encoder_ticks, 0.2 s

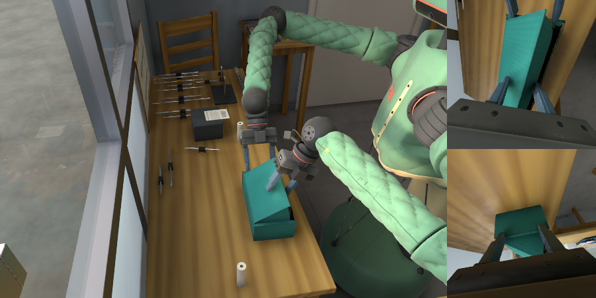R joints 100 10 -100 104 -70 44 -20, 589 318 854, -17 58 -80, -96 -29 -1, 70. L joints 114 90 -104 143 73 -86 -21, 527 437 883, 42 12 -90, -87 -25 -43, 49. Torso joints 463. Camera 549 1139 1601, 15 -76 -64, -98 -17 -2
3190,2160,916,3228,1249,2553,1817,70,3339,3069,865,3669,2883,1065,1808,49,463

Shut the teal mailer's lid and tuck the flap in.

3190,2155,908,3225,1246,2558,1818,70,3333,3060,866,3653,2929,1052,1799,59,462
